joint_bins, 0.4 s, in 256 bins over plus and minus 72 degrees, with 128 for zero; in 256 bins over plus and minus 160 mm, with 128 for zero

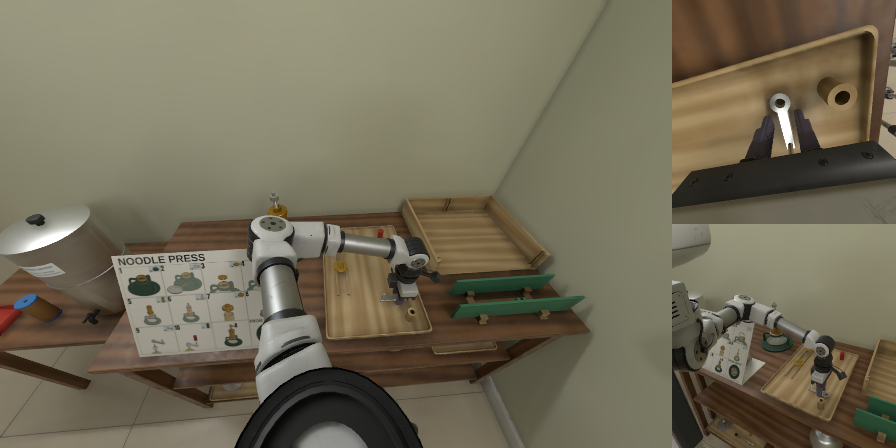R joints -23 86 109 112 101 74 1, 612 -235 27, 0 0 -100, -100 2 0, 29. Torso joints 670. Base. Camera 252 -6 706, 73 -5 -69, -7 -100 0

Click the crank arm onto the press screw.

128 127 129 127 129 127 128 1 128 128 128 128
